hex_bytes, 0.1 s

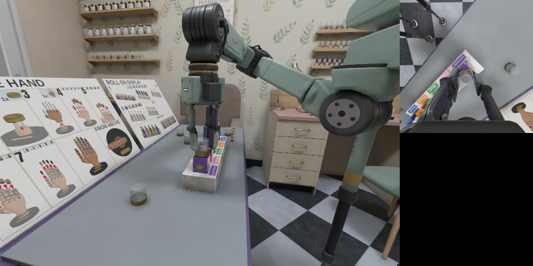R 7 139 403, 0 100 0, -85 0 -52, 31. Base. Camera 263, 0 28 96, 100 -1 0

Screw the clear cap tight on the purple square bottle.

8047FF8068017FFA78FE7800800800
